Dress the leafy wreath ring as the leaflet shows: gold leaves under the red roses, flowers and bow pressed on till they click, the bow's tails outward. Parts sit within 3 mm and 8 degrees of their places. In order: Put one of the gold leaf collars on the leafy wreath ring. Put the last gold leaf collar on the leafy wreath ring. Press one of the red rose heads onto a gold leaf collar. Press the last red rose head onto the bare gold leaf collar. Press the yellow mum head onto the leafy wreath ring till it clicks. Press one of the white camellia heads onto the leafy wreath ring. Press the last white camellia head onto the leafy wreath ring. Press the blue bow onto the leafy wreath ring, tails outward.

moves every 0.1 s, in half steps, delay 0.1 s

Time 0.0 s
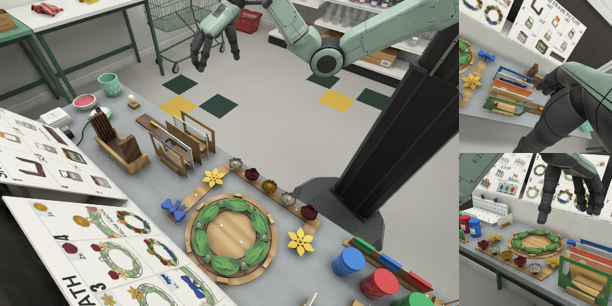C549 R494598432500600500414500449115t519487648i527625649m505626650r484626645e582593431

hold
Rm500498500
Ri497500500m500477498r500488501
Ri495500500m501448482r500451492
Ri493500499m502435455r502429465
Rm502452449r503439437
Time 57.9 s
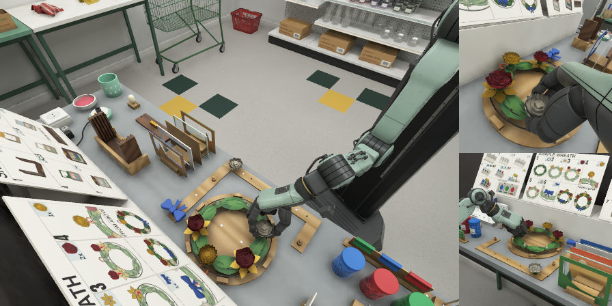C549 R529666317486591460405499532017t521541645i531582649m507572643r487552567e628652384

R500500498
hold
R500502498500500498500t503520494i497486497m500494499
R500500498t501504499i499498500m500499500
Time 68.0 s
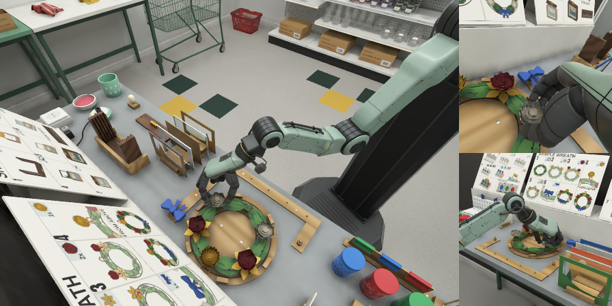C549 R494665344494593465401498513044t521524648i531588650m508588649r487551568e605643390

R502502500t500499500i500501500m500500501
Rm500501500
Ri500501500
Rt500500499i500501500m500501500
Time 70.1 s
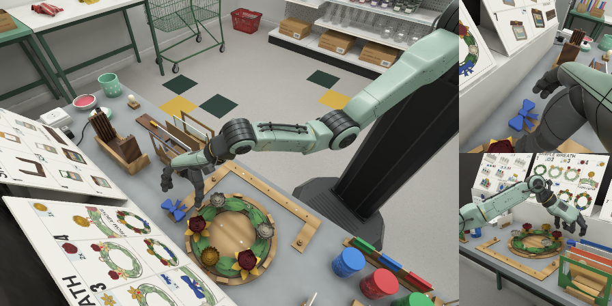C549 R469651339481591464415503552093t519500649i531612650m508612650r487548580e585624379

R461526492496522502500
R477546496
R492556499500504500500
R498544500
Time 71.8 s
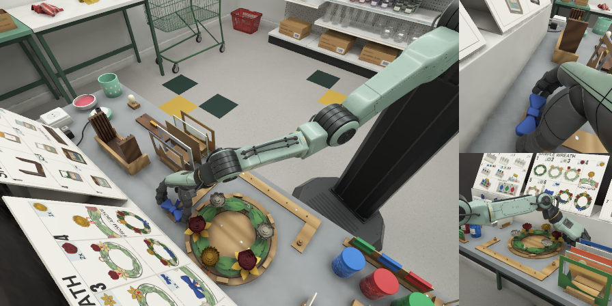C549 R459671338474590465424503565087t520503649i531609650m508609650r487548580e579616375

Rt500505500i500499500m500499499r500500499
Rt500513500i499497500m500497499r500500496
Rt501519500i499495500m500495499
R500496500i499493500r500500496
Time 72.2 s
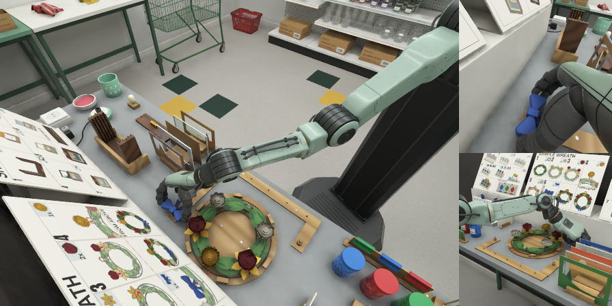C549 R459671338474590465424503565083t520505648i531606650m508606649r487548578e579616375

R500492500t501517500i500491500m500491499r500500497
R500484502r500500497
R500474502r500500497
R500452500r500501497
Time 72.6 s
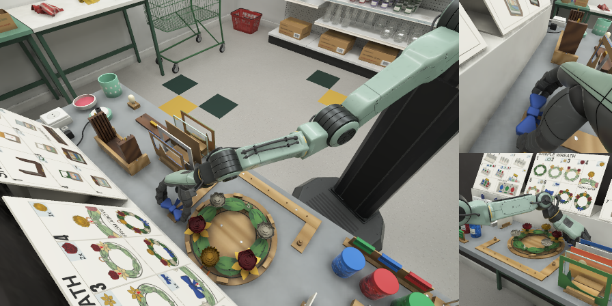C549 R459669338474590465424503565081t520506649i531606650m508606649r487548574e579616375

R504434500
R516428500r500501497
R534436500500498500500
R555460502500496500500
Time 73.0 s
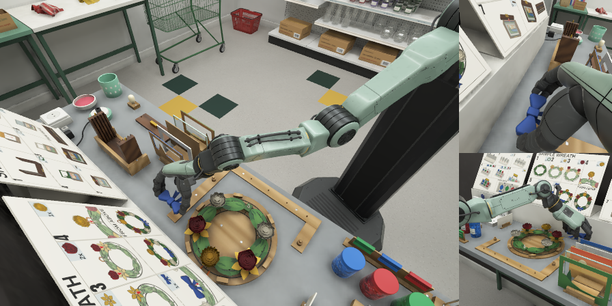C549 R461656338474590465424503565081t520506649i531606650m509606649r487549571e580617375

R571488505m499491500r500501498
R585500505500496498500
R593502504500494498500
R599502506502494498500
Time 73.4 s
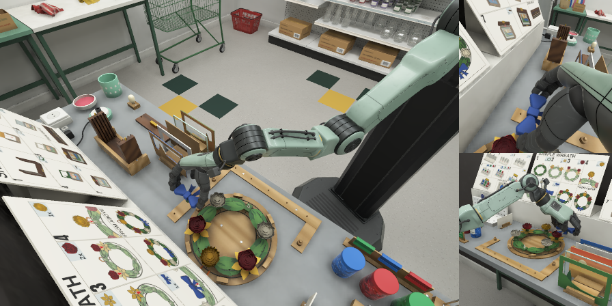C549 R476651339474590464423503563081t520506649i531606650m508606650r487550568e590629377

R601502505502494498500r499501500
R601502505
R601504505500496498500
R597504504500494498500
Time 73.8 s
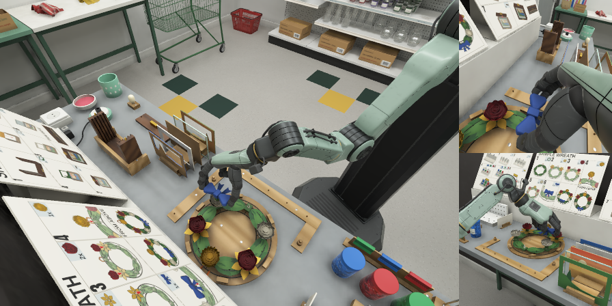C549 R498651340475590464420502560081t520506649i531606650m508606650r486551568e605641381

R593506504500494498500
R573520504
R540542502
R516550500500498498500
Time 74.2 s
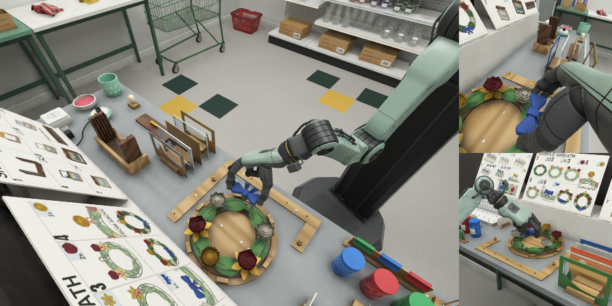C549 R517652342476590463419502558081t520506649i531606650m508606650r486552568e620649386

R504542502
R500524500
R502508500
hold
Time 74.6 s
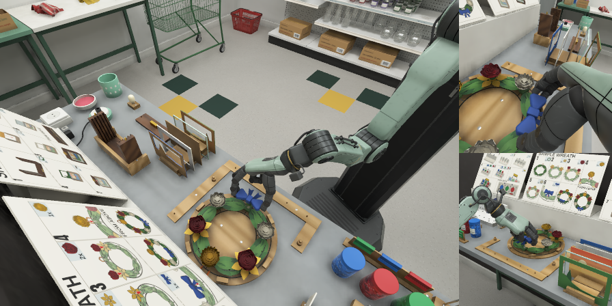C549 R519661342477590463418503557081t520506649i531606650m508606650r486552568e624652388

R500500500
hold
Rt500522499i499489500m500489499
R500502500t500523499
R500504500
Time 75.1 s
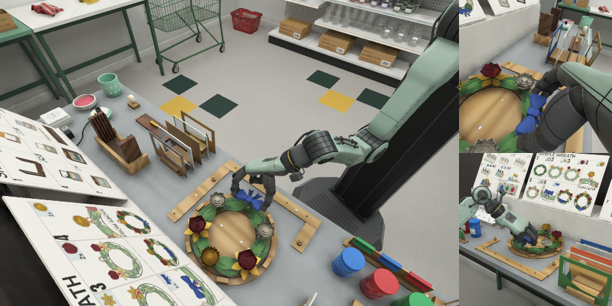C549 R519661341477590462418503557081t520506649i531606650m508606650r486552568e624652388

R500506500t501523499
R500506500
R500508500
R500510500
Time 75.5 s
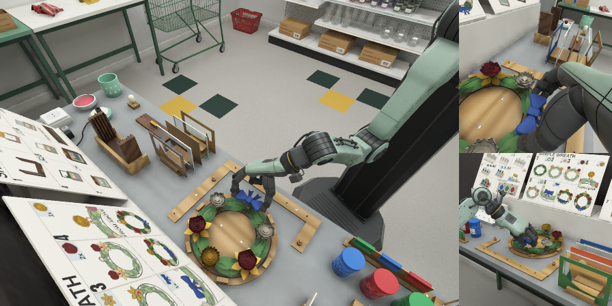C549 R519662341477590462418503557081t519506649i531606650m508606650r486552568e625652388

R500510500
R500510500
R500510500
R500508500
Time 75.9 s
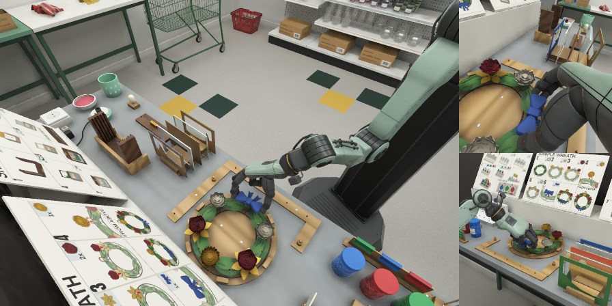C549 R519665341477590462418503557081t519506649i531606650m508606650r486552568e625652389

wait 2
R500504500t502535496i499482499m500483497
R500506500t504548492i498476499m499477496
R500510500t504549491i498475498m499476495
R500514500t504549491i498475498m499475496
R500518500
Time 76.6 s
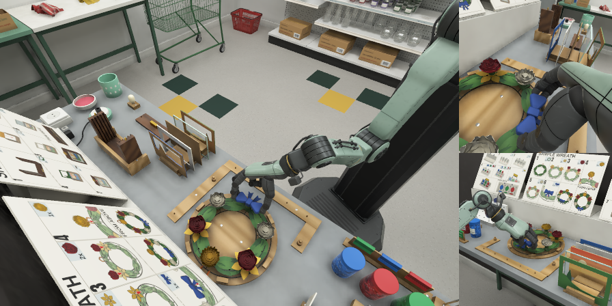C549 R519665341477590462418503557079t520507649i531605650m508605650r486552568e626652389

R500524500
R500528500
R500532498
R498536498
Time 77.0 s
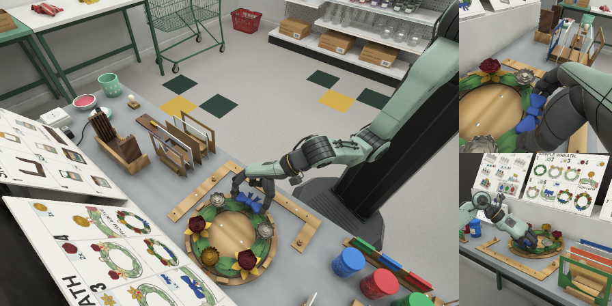C549 R519666342476589462418502557079t522507649i531605650m509605650r486552568e627653390

R498538498
R496504498502500498500
hold
R496506496
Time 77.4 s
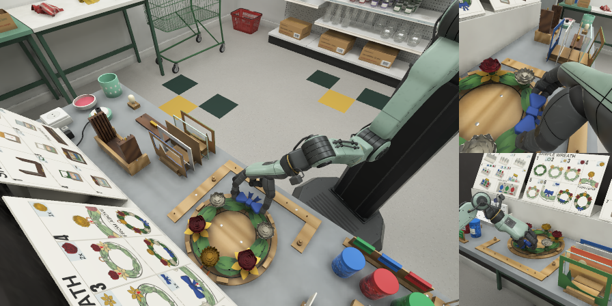C549 R520666342476589461418503557079t522506649i531605650m508605650r486552568e627653390

R502506498
hold
hold
R502504498502502498500t501536495i499483499m500483497
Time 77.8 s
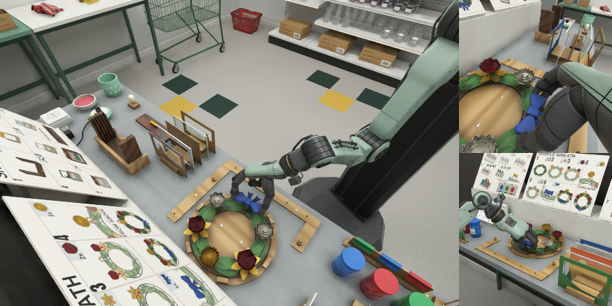C549 R519666342476589462418502557079t521506649i531605650m508605650r486552568e626653390

R502502498t500511500i500495500m500495500
Rt500499500i500501500m500500501
R500500500m500501500
Ri500501500
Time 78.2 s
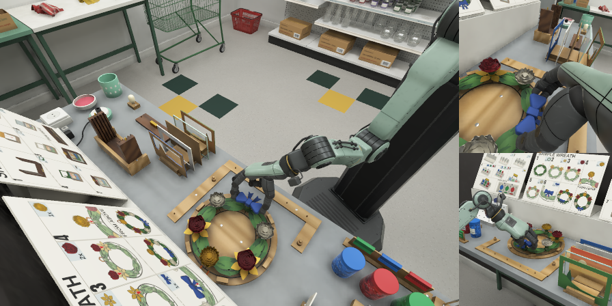C549 R519666342477590463418503558082t521505649i531606650m508606650r486552568e626652389

Rt500501500m500501499
Rt500498500i500503500m500503500
Rt500494500i500507500m500507500r500498504
Rt499493500i500508500m500507500r501497507
R500494500t499497500i500504500m500504500r501497508
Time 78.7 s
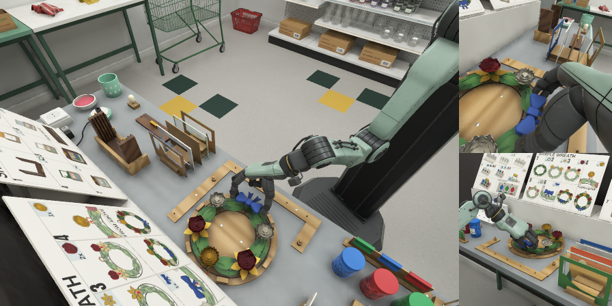C549 R519666341477590463418503558089t521502649i531610650m508610650r486551568e626652389

R500482500i500499500m499500500r501499507
R499464494t499502500m500499500r500500505
R496444482500502500500m500499500
R490444461502506500500r500500502
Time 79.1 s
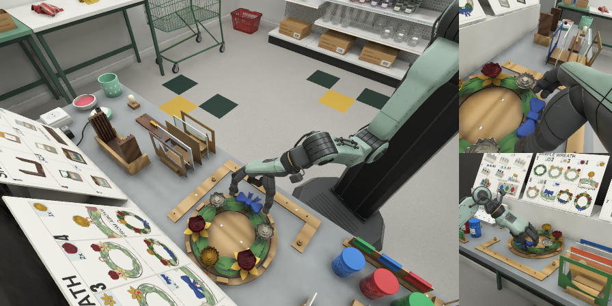C549 R519660341477590463418503558095t520498649i531613650m508613650r487548578e624652388

R484468427504512498500
R480492402504516498500
R479500394504516500500
R479500398502516502500
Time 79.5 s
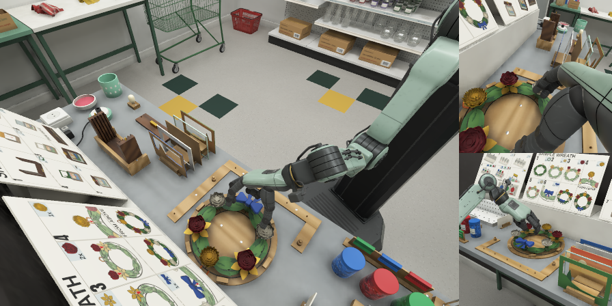C549 R516654327475591466423503564095t519499649i531612650m508613650r487548579e616645376

R480498402502516502500
R482504409502514500500
R486520423502512500500
R488532445500508500500
